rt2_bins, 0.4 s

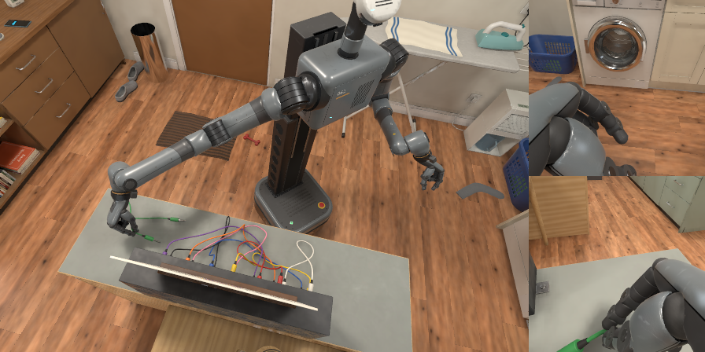R 55 -856 78, 44 20 -88, 17 -98 -14, 0, tips 17 39 124, 24 53 126, 6 45 64, -14 42 57. L 482 239 87, 48 -30 -83, -35 -93 14, 12, tips 17 -27 123, 25 -66 125, 6 -44 75, -13 -40 67. Base. Camera 594 -684 1076, -43 31 -85, 52 85 5

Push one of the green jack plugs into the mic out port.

0 124 128 101 128 127 132 255 128 128 128 128 128 128 128 128 128 128 128 128 128 128 128 128 128 128 223 128 128 128 128 128 128 128 128 128 128 128 128 128 128 128
